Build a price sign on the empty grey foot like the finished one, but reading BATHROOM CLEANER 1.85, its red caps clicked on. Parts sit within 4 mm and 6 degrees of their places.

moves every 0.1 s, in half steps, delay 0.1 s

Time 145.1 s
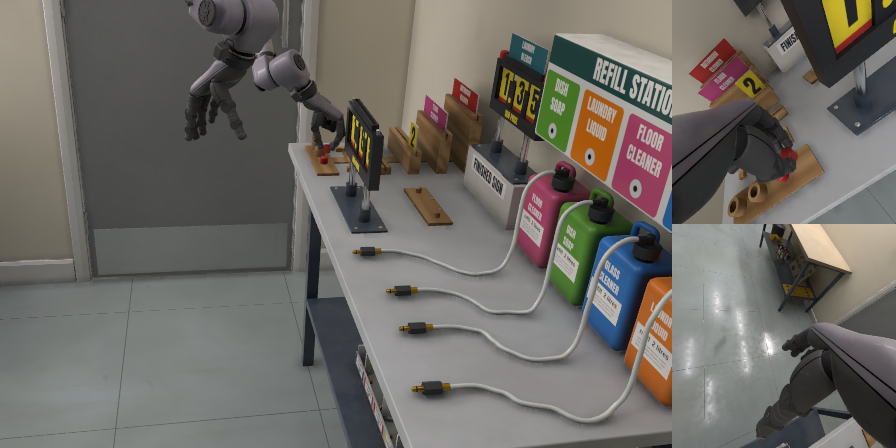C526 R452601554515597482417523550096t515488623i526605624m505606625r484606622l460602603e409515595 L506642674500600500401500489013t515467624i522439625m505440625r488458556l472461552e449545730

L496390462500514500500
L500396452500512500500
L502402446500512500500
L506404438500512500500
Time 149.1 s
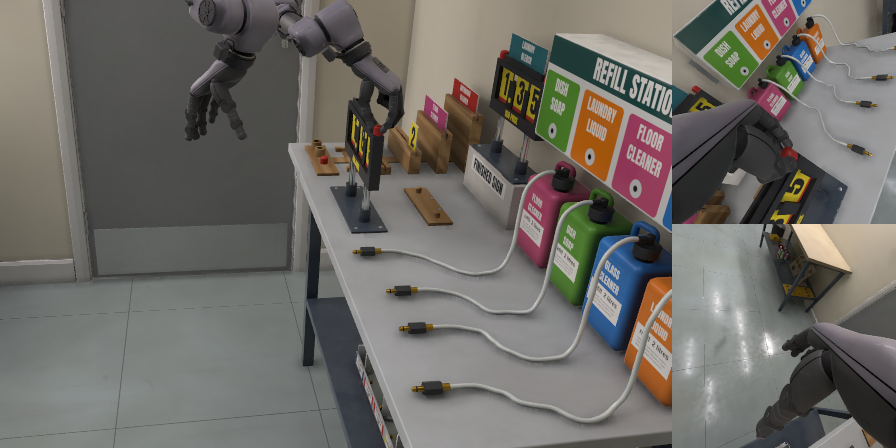C526 R452601554516597482417523550096t515488623i526605624m505606625r484606622l460602603e409515595 L530605592501600499406501533011t516466624i522439625m505441625r488457557l472460552e469558674

L488534520t506456474i498525489m500521488
L488536520
L488534518
L492526512504500504500
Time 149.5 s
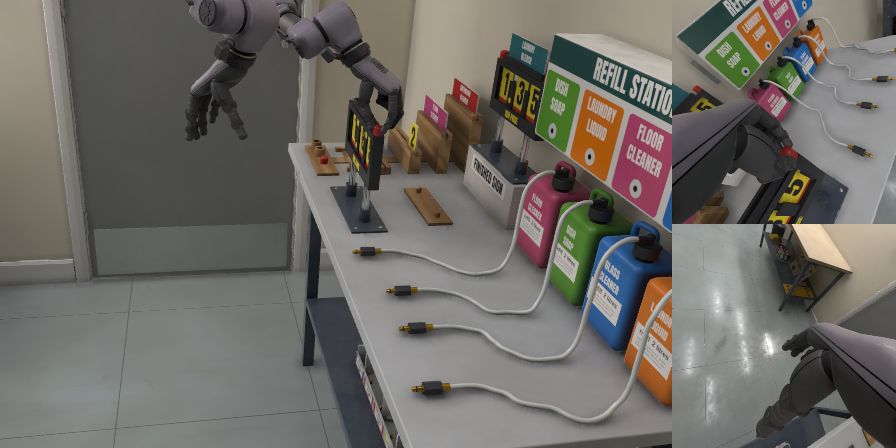C526 R452601553516597482417523550096t515488623i526605624m505606625r484606622l460602603e409515595 L530606593502600498406502534011t516465624i522438626m505440624r488457556l472460551e468558675

L494516506
L496508502
L498500498
L498494498
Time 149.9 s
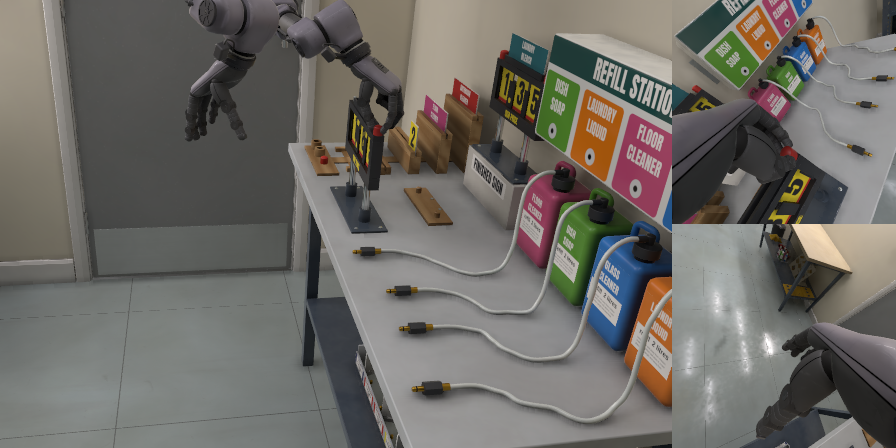C526 R452601554516597482417523550096t515488623i526605624m505606625r484606622l460602603e409515595 L530605592501600499406501533011t515465624i522439626m505440625r488457556l472460551e469558674

L498488500
hold
hold
L500496498
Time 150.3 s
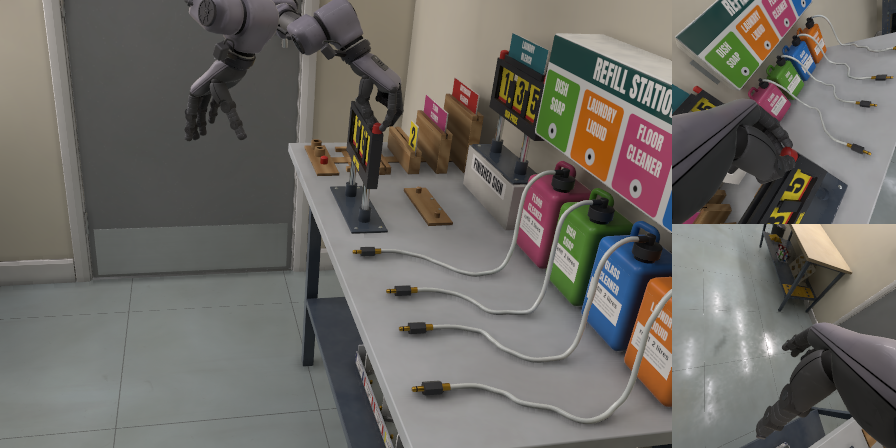C526 R452601554516597482417523550096t515488623i526605624m505606625r484606622l460602603e409515595 L530604593500600500406500533010t514465624i522439626m505440625r488457556l472460551e469558674

hold
L500498498t506466483i498519492m500517491
L500502498t502488496i499507498m500506498
L500508498t500501500i500499500m500499500
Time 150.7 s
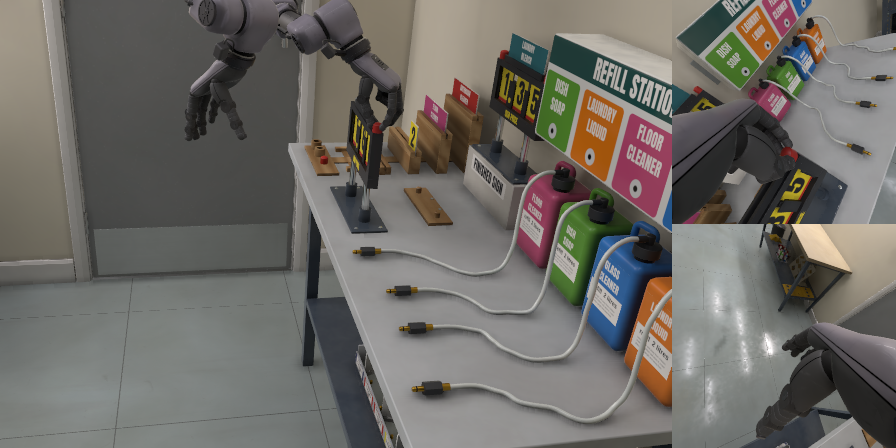C526 R452601554516597482417523550096t515488623i526605624m505606625r484606622l460602603e409515595 L530604593500600500406500533011t514465624i522439626m505440625r488457556l472460551e469558674

hold
Li500499500m500499500
Lt500500499i500499500m500499500
Lt500502500i500497500m500497500
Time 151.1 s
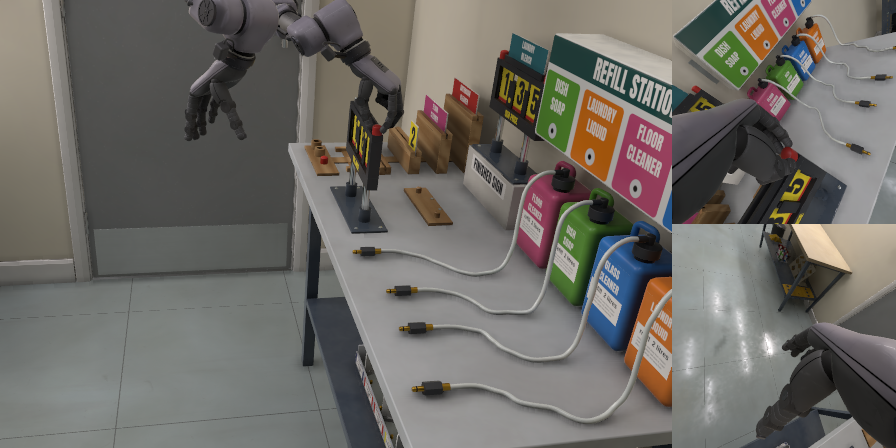C526 R452601554515597482417523550096t515488623i526605624m505606625r484606622l460602603e409515595 L529605592500600500406500534015t514468624i522437626m505438625r488457556l472460551e469558673

Lt500507500i501494500m500493500r500501503l500501502
Lt500510500i501491499m500490499r500502506l500501504
Lt500507501i500495500m500493500r500503507l500501505
Lm500498500r500501506l500501505
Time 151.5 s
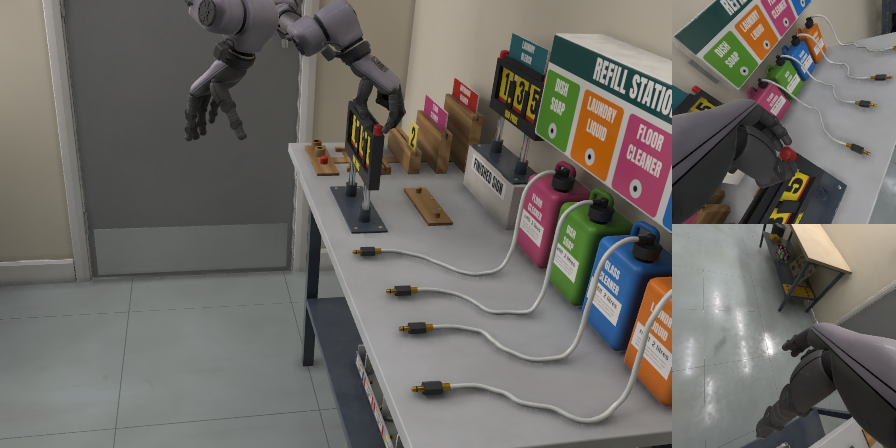C526 R452601554515597482417523550096t515488623i526605624m505606625r484606622l460602603e409515595 L529605592500600500406500534030t514475624i523430625m505430625r488459560l473461553e469558673

Li500501500r500500504l500501504
Lt501500500r500500503l500501503
Ll500501502
hold
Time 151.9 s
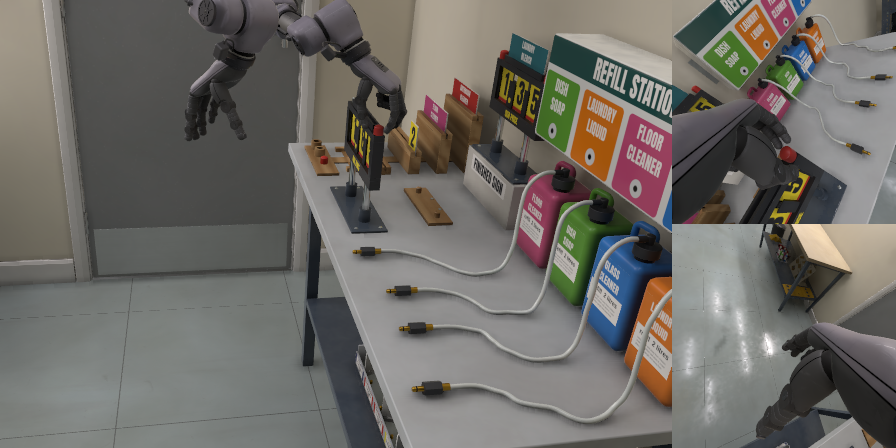C526 R452601554515597482417523550096t515488623i526605624m505606625r484606622l460602603e409515595 L529605592500600500406500534032t515477625i523430625m505429625r489460565l473462558e469558673

hold
hold
hold
hold
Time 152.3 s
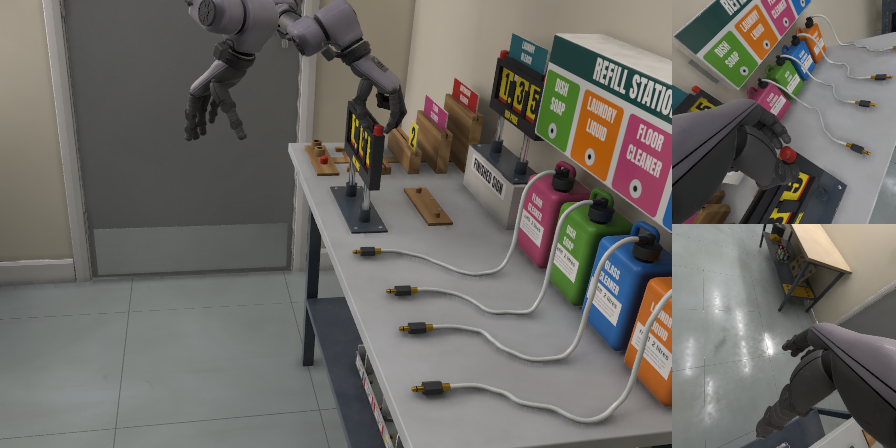C526 R452601554515597482417523550096t515488623i526605624m505606625r484606622l460602603e409515595 L529605592500600500406500534032t515477625i523430625m505429625r489460566l473463559e469558673

hold
L500482500
L500464502
L500450510500498500500
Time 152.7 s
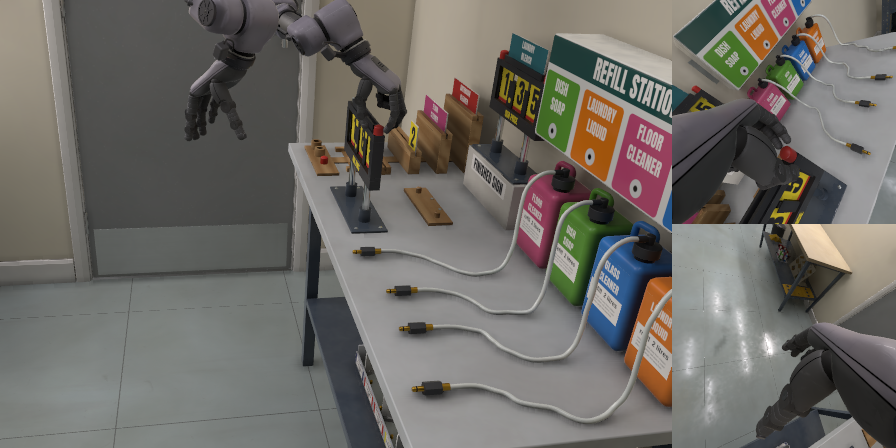C526 R452601554515597482417523550096t515488623i526605624m505606625r484606622l460602603e409515595 L529603592500600500406500533032t515477625i523430625m505429625r489460566l473463559e469558673

L498448526500492500500
L498448552500486500500
L496448576500484500500
L493458596502482500500
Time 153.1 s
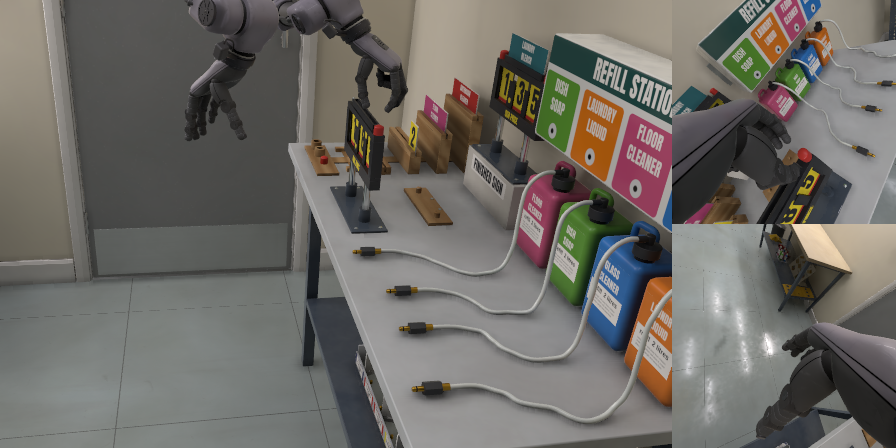C526 R452601554515597482417523550096t515488623i526605624m505606625r484606622l460602603e409515595 L529592599500600499404501527032t515477625i523430625m505429625r489460566l473463559e468559680

L491470606502482500500
L491486610500484500500
L489498614500484500500
L487512614502484500500
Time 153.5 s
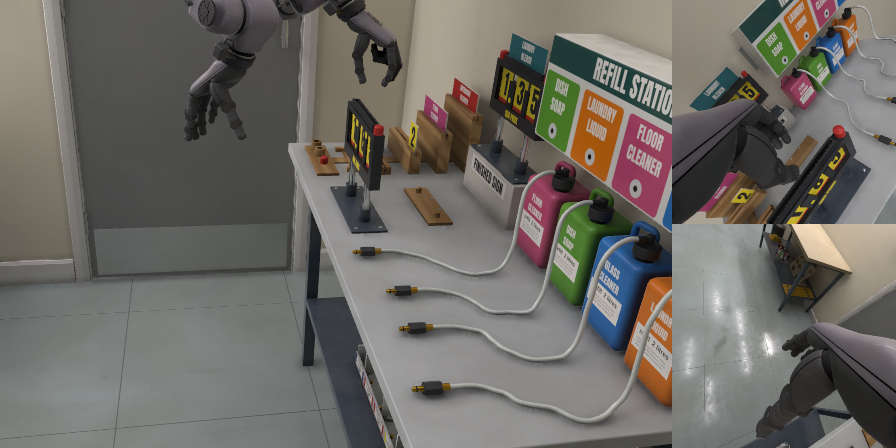C526 R452601554515597482417523550096t515488623i526605624m505606625r484606622l460602603e409515595 L527587621501600499401501516032t515477625i523430625m505429625r489460566l473463559e468558700

L483524610502486502500
L483538604500486502500
L483548600500486500500
L481558594502488500500
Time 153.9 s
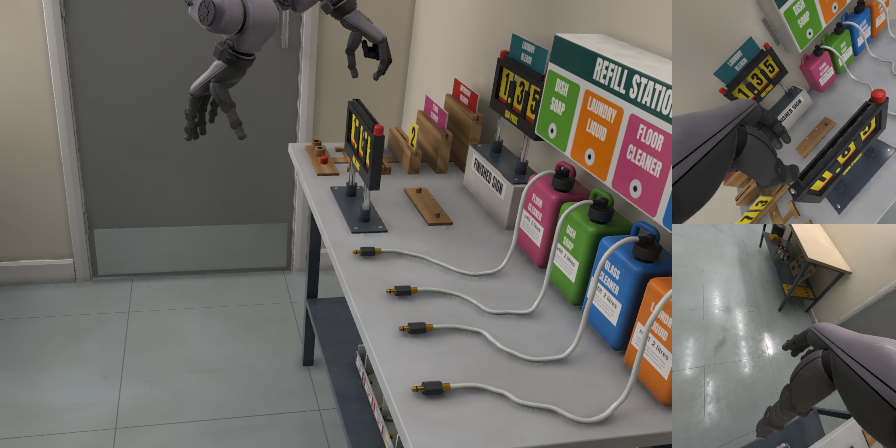C526 R452601554516597482417523550096t515488623i526605624m505606625r484606622l460602603e409515595 L524592643500600500400500505032t515477625i523430625m505429625r489460566l473463559e467550723

L477566590502488500500
L478572582500488500500
L478578578500488500500
L476584574500488500500
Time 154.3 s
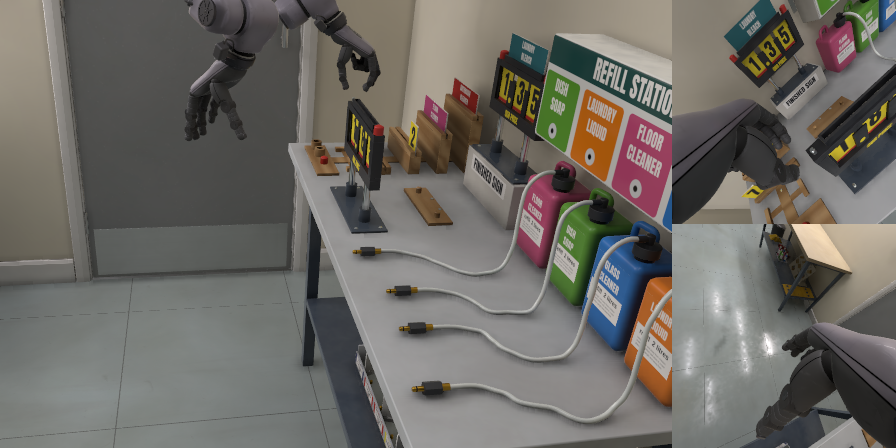C526 R452601554515597482417523550096t515488623i526605624m505606625r484606622l460602603e409515595 L520606661500600500400500497032t515477625i523430625m505429625r489460566l473463559e462543735

L474588570500488500500
L474590564500490500500
L474592556500490500500
L472596552500490500500
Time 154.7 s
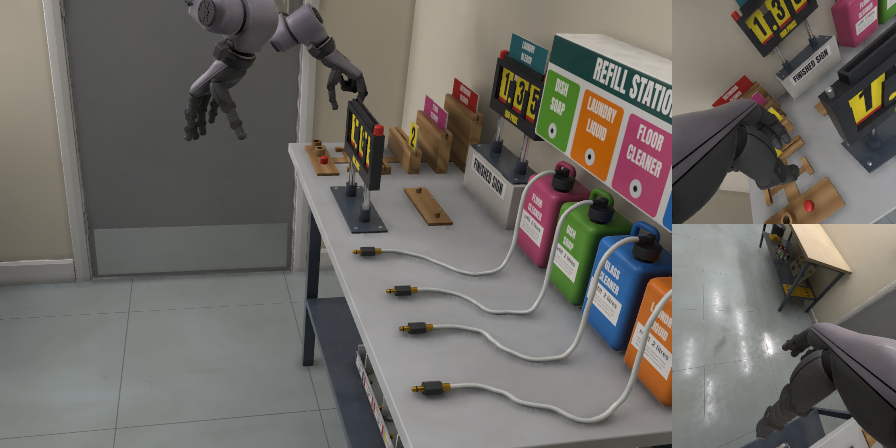C526 R452601554515597482417523550096t515488623i526605624m505606625r484606622l460602603e409515595 L515624675500600500401500489032t515477625i523430625m505429625r489460566l473463559e456541738

L470596546500490500500
L470594542500492500500
L472586536500494500500
L478566526
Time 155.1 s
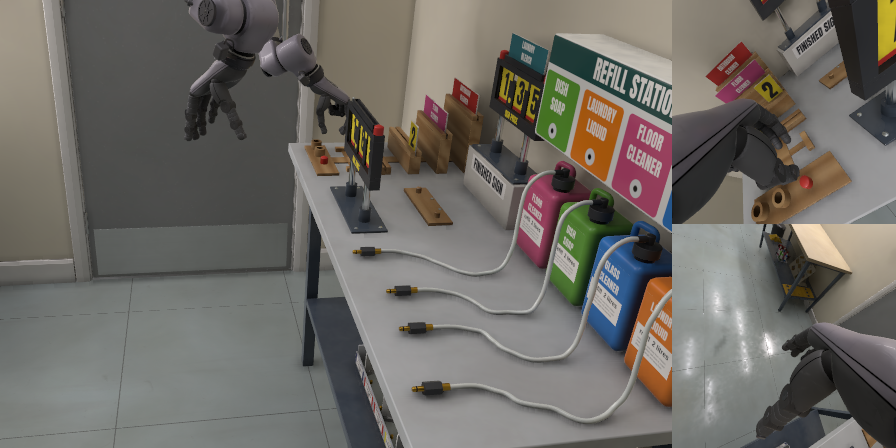C526 R452601554515597482417523550096t515488623i526605624m505606625r484606622l460602603e409515595 L509643684501600500402501483032t515477625i523430625m505429625r489460566l473463559e453544733

L484546516
L492522508
hold
hold
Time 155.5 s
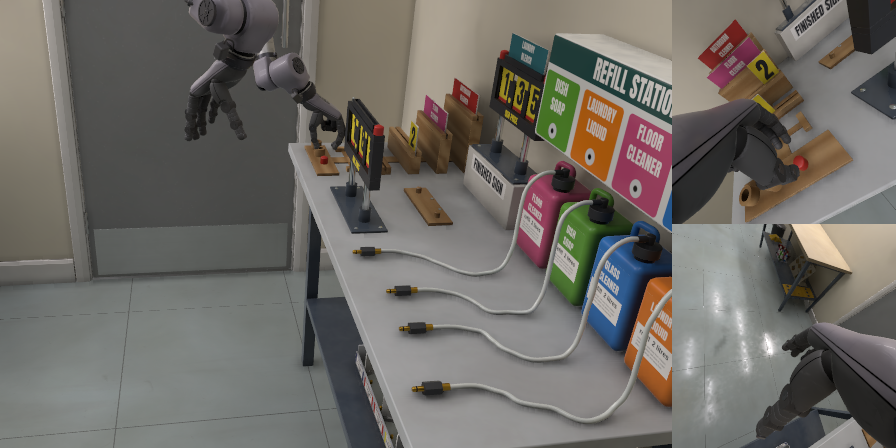C526 R452601554515597482417523550096t515488623i526605624m505606625r484606622l460602603e409515595 L506652687501600500402501482032t515477625i523430625m505429625r489460566l473463559e453545731

hold
hold
hold
L502498500
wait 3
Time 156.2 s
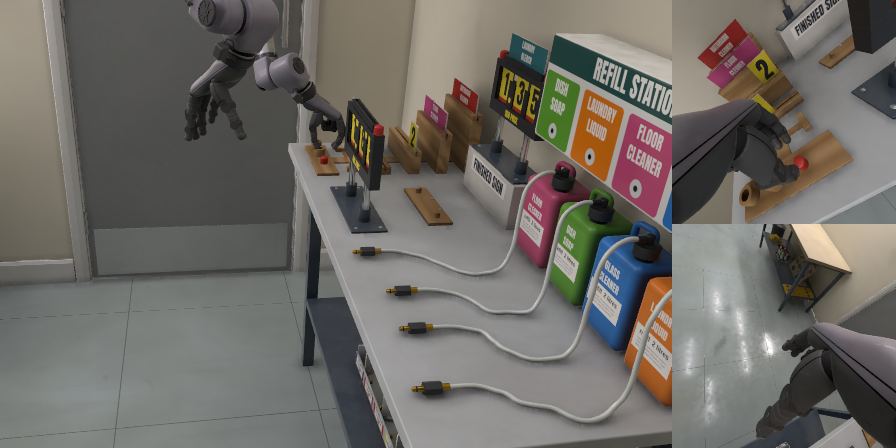C526 R452601554516597482417523550096t515488623i526605624m505606625r484606622l460602603e409515595 L506651687500600501402501482032t515477625i523430625m505429625r489460566l473463559e453545731

L498518498498498500500
L496536498498498502500t500498500i500502500m500502500
L496544498t500494500i500505500m500505500
L498540498
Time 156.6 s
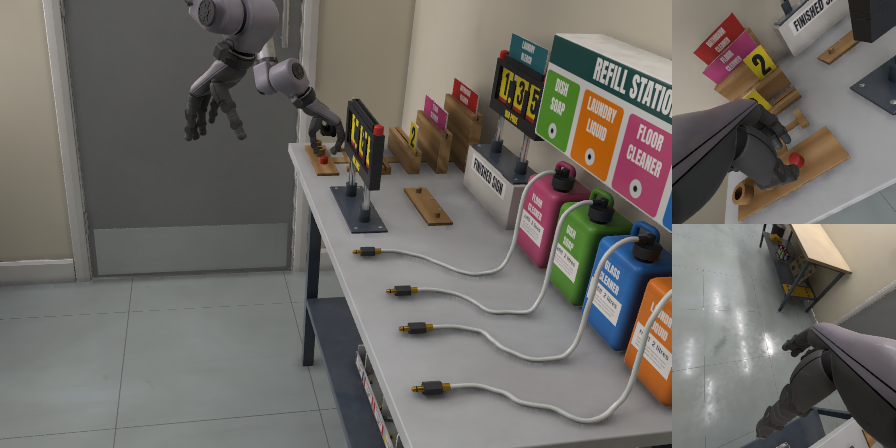C526 R452601554515597482417523550096t515488623i526605624m505606625r484606622l460602603e409515595 L506657687500600500402500481028t515475625i522432625m505431625r489460566l473463559e454547727

L500524500t500495500i500505500m500505500
Lt500495500i500505500m500505500
Lt500496500i500505500m500505500
Lt500495500i499505500m500505500
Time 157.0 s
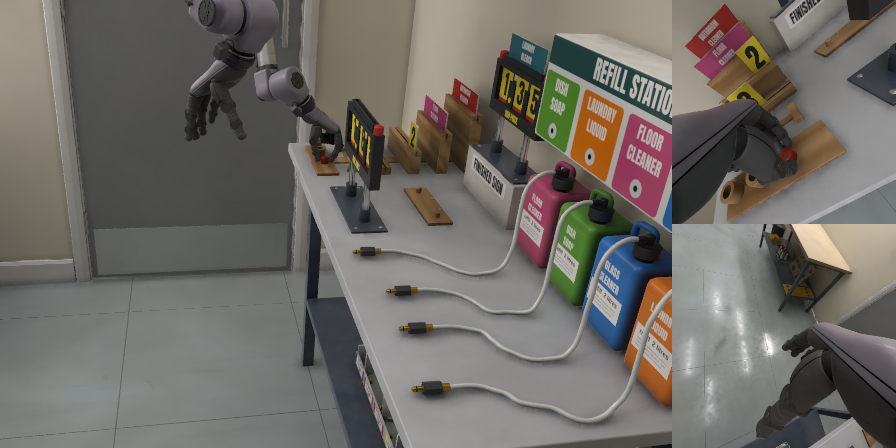C526 R452601554515597482417523550096t515488623i526605624m505606625r484606622l460602603e409515595 L506660687500600500402500481017t515469625i522437626m505437625r489460566l473463559e455549725

Lt500500499i500501500m500505500
Lt500495498i500502499m500501499
L500498500t501489497i500505498m500503498r500500498l500500498
L500482500t501485496i500506498m500504497r500500497
